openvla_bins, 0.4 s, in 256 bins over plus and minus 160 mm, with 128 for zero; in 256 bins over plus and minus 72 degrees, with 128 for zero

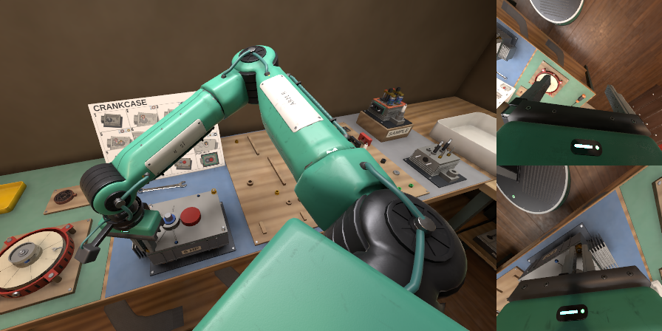R -243 193 522, 1 74 68, -99 -7 8, 12. L -517 158 77, 0 74 67, -66 51 -56, 110. Base. Head -49 42. Camera 598, 0 -74 -67

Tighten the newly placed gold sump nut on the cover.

128 128 128 129 188 185 0 128 128 128 128 128 128 255 128 128 128 128 128
